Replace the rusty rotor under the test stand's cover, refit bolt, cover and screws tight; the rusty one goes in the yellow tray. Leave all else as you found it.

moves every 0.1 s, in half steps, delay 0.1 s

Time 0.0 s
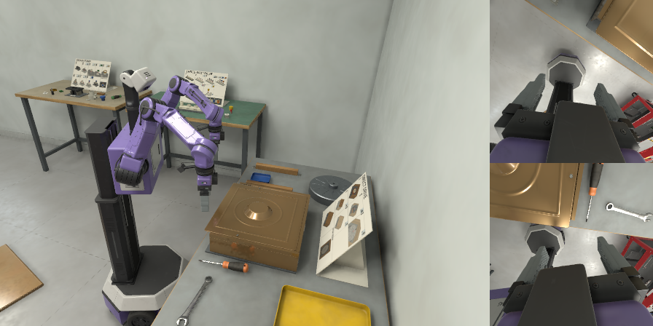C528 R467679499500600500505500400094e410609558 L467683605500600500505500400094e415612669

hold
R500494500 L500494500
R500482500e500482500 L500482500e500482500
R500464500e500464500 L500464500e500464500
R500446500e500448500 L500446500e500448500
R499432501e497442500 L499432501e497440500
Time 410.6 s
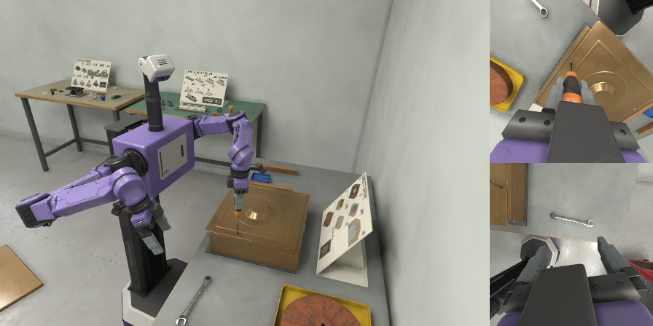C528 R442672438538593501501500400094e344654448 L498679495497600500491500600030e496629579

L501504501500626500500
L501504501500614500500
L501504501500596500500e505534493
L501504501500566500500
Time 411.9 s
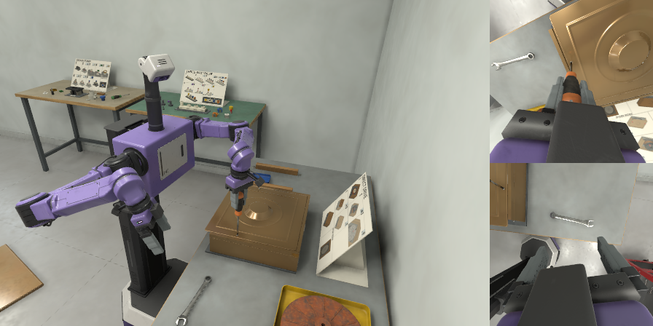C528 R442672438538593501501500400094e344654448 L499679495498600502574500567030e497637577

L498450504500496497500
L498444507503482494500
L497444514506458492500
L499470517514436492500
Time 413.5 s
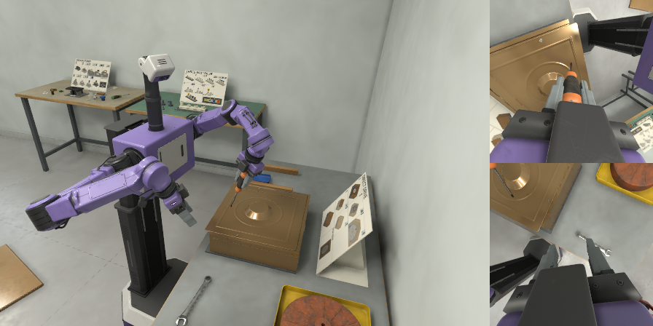C528 R462666462545587519538501408055e360649439 L500664513468593520429463560030e491616581

R607466635512440481500 L508498544507382529500e540474621
R607464635515440481500 L510496540504382529500
R605464635516440482500e645478492 L511494536500382530500
R602464632516442482500 L511494530497382530500
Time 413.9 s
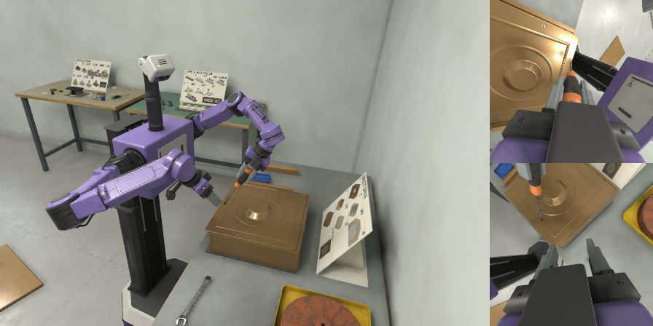C528 R481660485543580542569501427055e385642435 L502664520448585493415448498030e497610604

R594468623516446485500 L512494522493382528500
R583470608515452486500 L512492513488384525500
R564478585513464491500 L512492508486392521500
R545482561509474492500 L513492505485404516500
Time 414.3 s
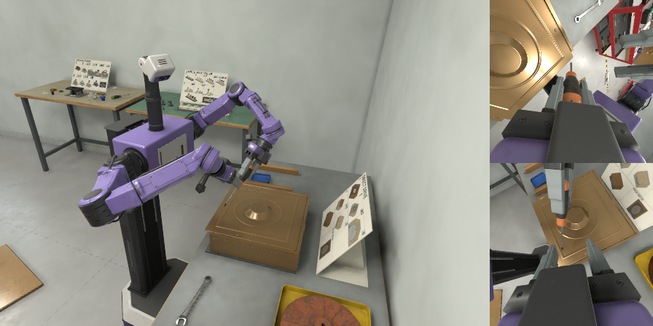C528 R494656502534574557585501448055e402640436 L503663523451578461435437456030e496605620

R527490535506486495500 L510492502488424514500
R512494516 L507494502490446509500
L504496502494468505500
hold
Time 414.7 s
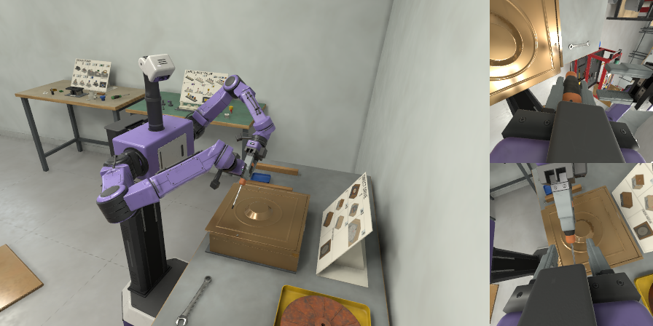C528 R499654510529571564591500458055e411640439 L505662524469571437466430438030e490601632

hold
L500500500
hold
hold
R501504504
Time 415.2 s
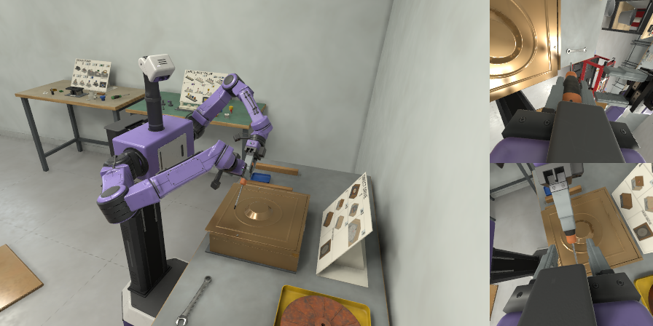C528 R499654510530571564591500458055e411640439 L506662524472570434471429436030e489600634

R502510509
R508520517e514512503
R512528527
R515538535500498500500
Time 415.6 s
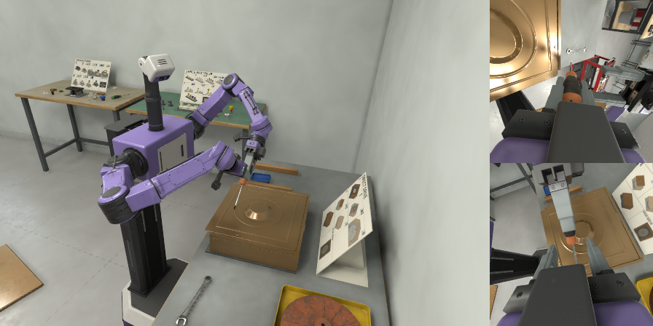C528 R500656512530571564591500458055e412640439 L505662524472570434471429436030e489600634

R518544540
R518544540
R517542539
R513532529
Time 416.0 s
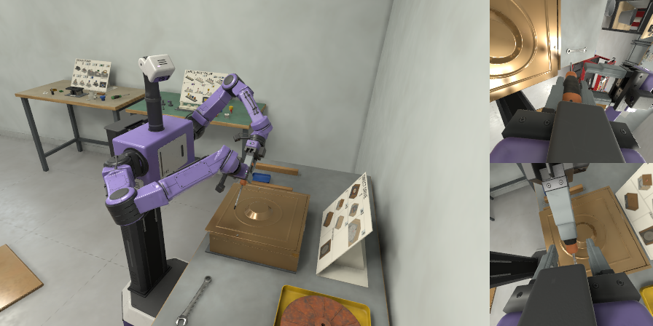C528 R503663519529571564591500459055e417643441 L506662524472570434471429436030e489601634

R509524522
hold
hold
hold
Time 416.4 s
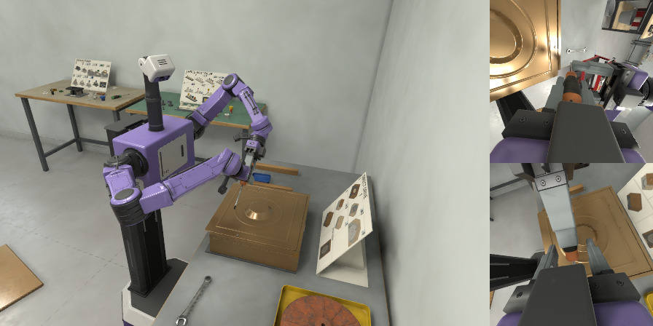C528 R504666521529571564591500459055e419643441 L506662524472570434471429436030e489601634

R499500501500500500460
R499500501500500500460
R500500500500500500460
R501500499500500500472
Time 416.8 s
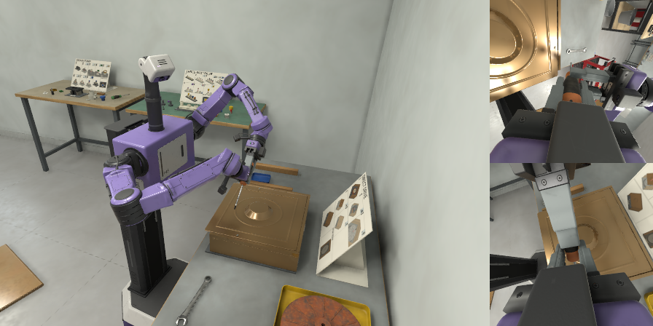C528 R504666521529571565591500459028e419643441 L506662524473570434471429436030e489601634

hold
hold
L499500501500500500530
hold
hold
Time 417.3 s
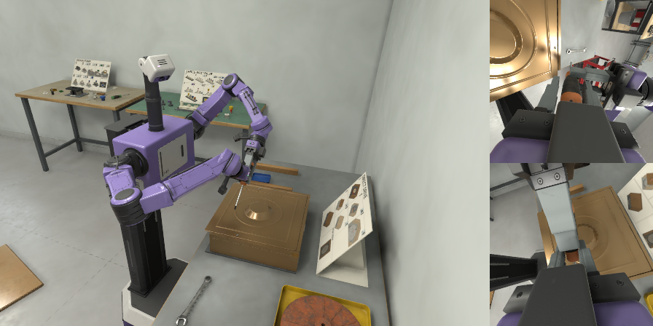C528 R504666521529571564591500459028e419643441 L506662524473570434471429436060e488600634

L500500500
L500498500
L504490507
L508478520
L515462535
L519450548
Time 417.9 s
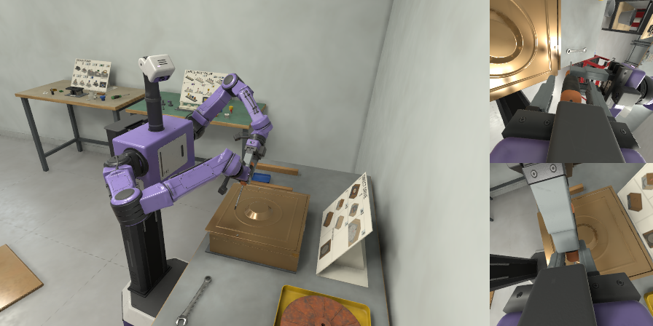C528 R504666521529571565591500459028e419643441 L506661525473570434471429436060e488600635

L523442555
R500500500500502500500 L523440555
R498510491497508503500 L521448549
R497522481494514505500 L517458542501502501534
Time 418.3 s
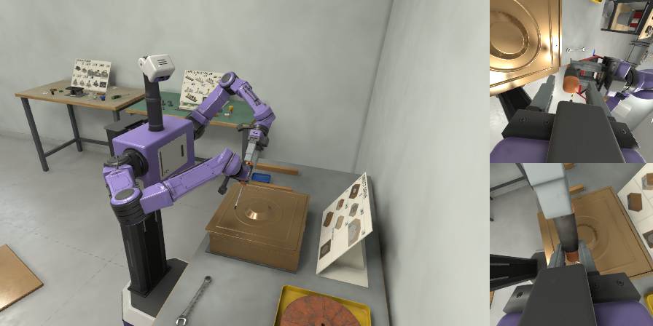C528 R504666521529571564591500458028e419643441 L510651533473570434471428436060e484600643

R492542464490528512500e478498491 L511476539503502497500
R488562446484542518500e467496487 L511494542506504495500e492506527
R482582427480556526500 L510514561512506486500e487508536
R478596414477566532500 L513526586515508481500e486520553
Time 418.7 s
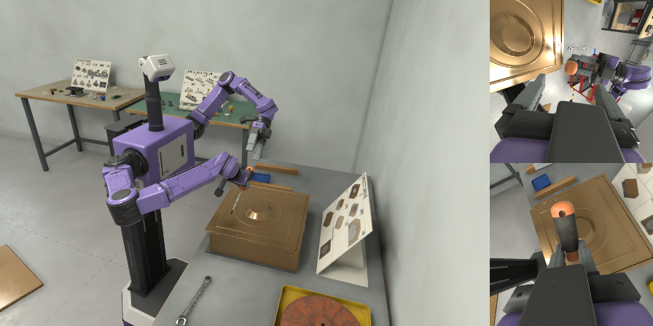C528 R504672517533575557585503448028e416643440 L512648539473571435470429436094e483600646

R474600404479572536500 L518534614520512474500e485540576
R469596398480576540500 L523542634523514468500e489566594
R466582392484576542500 L526546647526514466500e493592604
R464568389488576543500 L529548653526514463500e494616606
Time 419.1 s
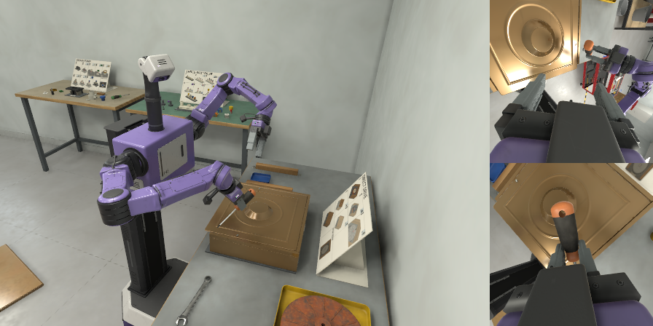C528 R500687503535587535559508420028e410641438 L514652555479579443458440432094e481606657

R464564389493574542500 L530548654526514460500e491634600
R463570398495572542500 L530548654526516460500e488650590
R468590415500568541500 L532546653524514459500e483666576
R473610432503562536500 L533546654523514460500
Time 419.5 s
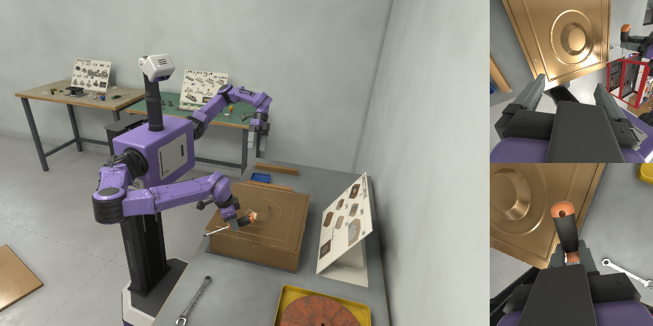C528 R495698486525595518520513403028e407640437 L518660579492589455442459430094e479626674

R479630454504552531500 L534546656522514458500e460670551
R487640471505540523500 L533544651520514460500e445650537
R491636484504528516500 L529542644519512461500e434628528
R493622493502518509500 L525536631517508465500
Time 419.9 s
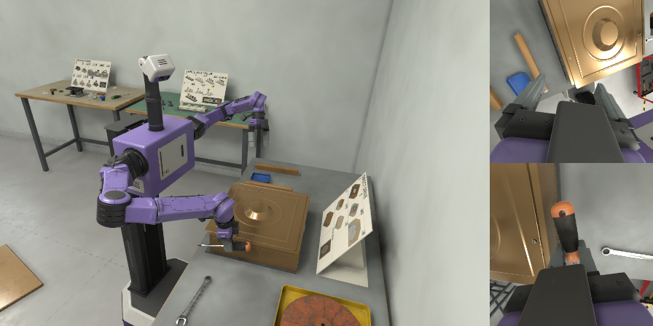C528 R491720476511598514485516402028e411645438 L523667605511593465428483433094e471658684

R494598497 L518528603514506474500
R496574498 L514520574512506481500
R499550499 L508512544
R500530500
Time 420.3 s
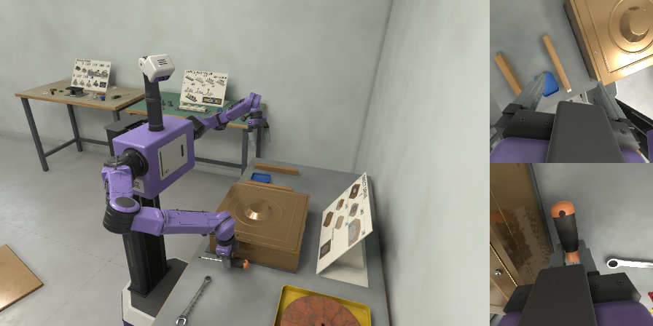C528 R491734476509599514479516404028e413650439 L526671619522593470424497435094e464668685

hold
L500500503501500499500
R500502500
hold
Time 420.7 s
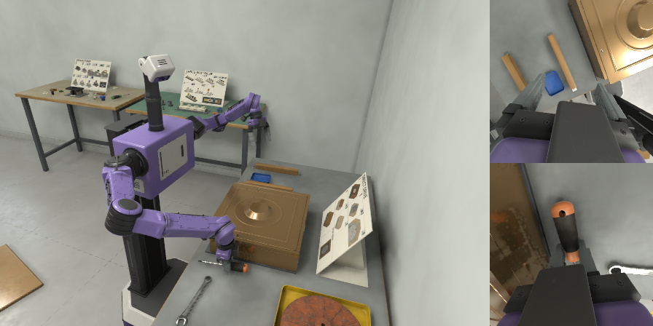C528 R491738476509599514479516404028e414651439 L526672622524593472424500435094e463669685

R500500500
hold
R500500500500500500527
hold
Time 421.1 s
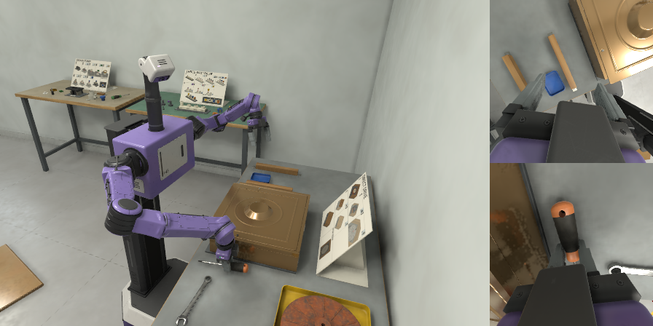C528 R491738476509599514479516404046e414651439 L526672622524593472424500435094e463669685

hold
hold
R500496500
R500480500e496496498
R500458500e487492495
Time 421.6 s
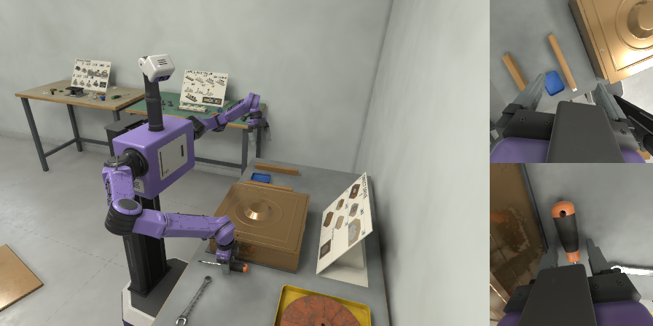C528 R491738476509599514479516404055e414651439 L526672622524593472424500435094e463669685

R500428500
R500406500
R500404500
R499416499499500501539
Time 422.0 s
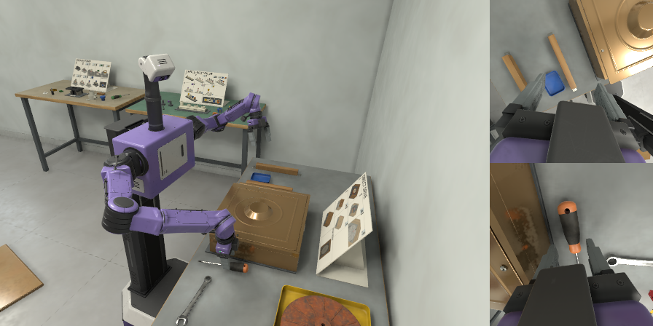C528 R491729476510599514479516404055e412648438 L526672622524593472424500435094e463669685

R496434498
R493442495499498499500
R489432494499496496500e471482494
R481416488496494493500e458480493
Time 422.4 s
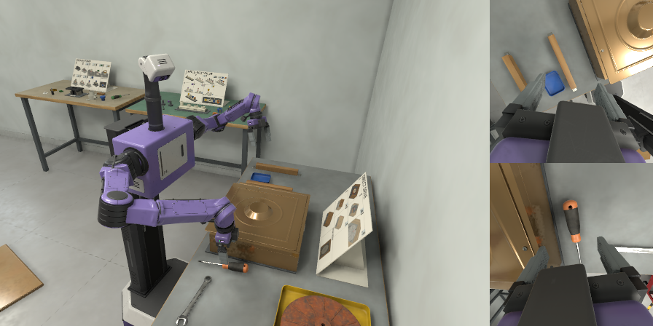C528 R490717475510599513479515403094e409643438 L526672622524593472424500435094e463669685

R466406474493494490500e435482489
R449406460492492488500e416484488
R426422443492492488500e390500487
R408440430489490488500e369518490
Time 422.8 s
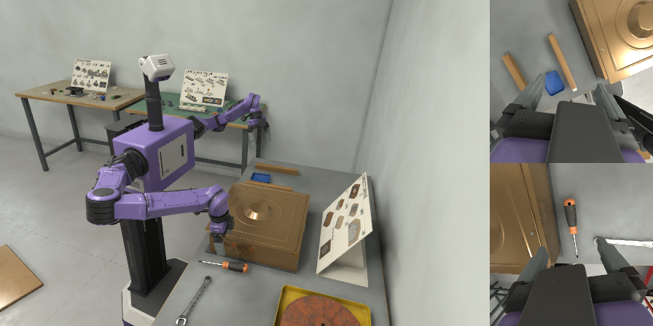C528 R486704472514598511483513402094e400640436 L526672622524593472424500435094e463669685

R394454420489490488500e351536498
R388458416489490485500
R386450417489490485500
R390438419489488485500
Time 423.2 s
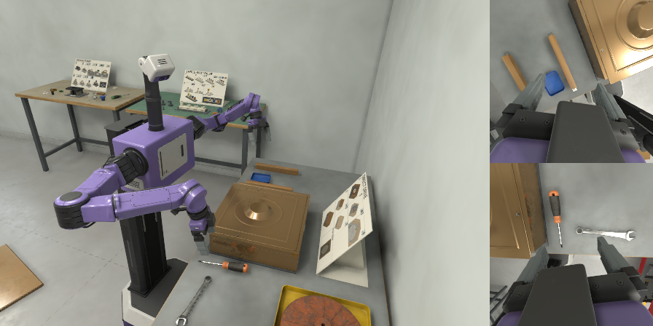C528 R471695460521597507489509401094e378644435 L526672622524593472424500435094e463669685

R393426422488488484500
R398420425489488485500
R407420431489490485500
R416428438491490487500
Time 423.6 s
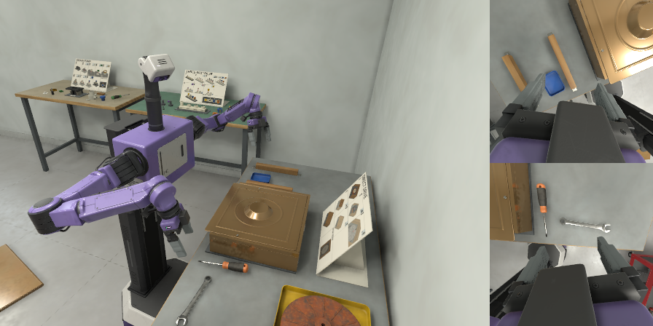C528 R455684448531595503496504400094e357654441 L526672622524593472424500435094e463669685

R434444452493492490500
R453460464
R473476479497498497500
R486488488
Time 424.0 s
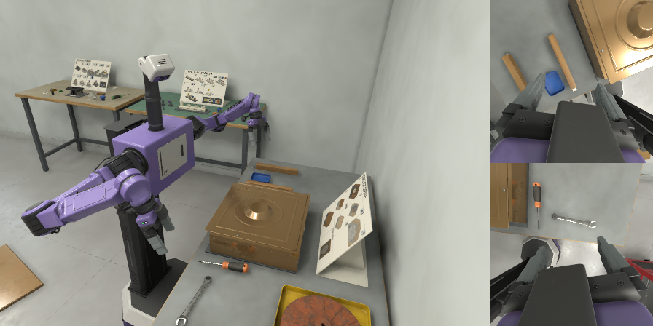C528 R443674439537593501500501400094e348660446 L526672622524593472424500435094e463669685

hold
hold
hold
hold
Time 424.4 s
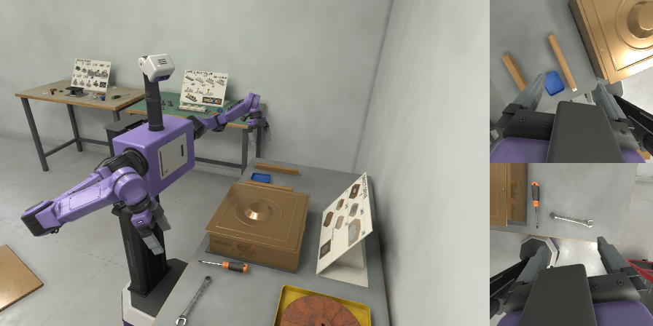C528 R442672438537593500501500400094e348661447 L526672622524593472424500435094e463669685

hold
hold
hold
hold
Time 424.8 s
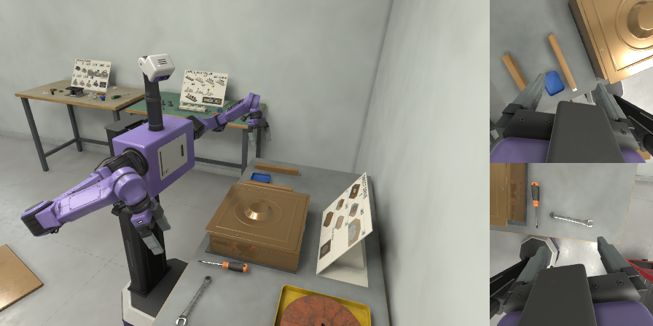C528 R442672438537593500501500400094e348661447 L526672622524593472424500435094e463669685

hold
hold
hold
hold
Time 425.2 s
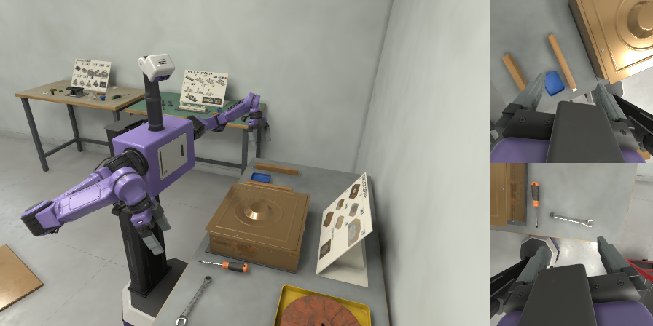C528 R442672438537593500501500400094e348661447 L526672622524593472424500435094e463669685

done
